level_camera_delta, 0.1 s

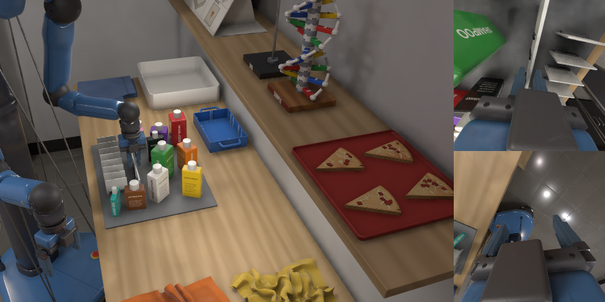R -412 981 815, 0 100 0, -44 0 -90, 94. L -311 1060 1349, 0 100 0, -95 0 -33, 20. Base. Camera 1133, 2 59 81, 100 -4 0

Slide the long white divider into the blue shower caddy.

R500500500 L500500500500500500480
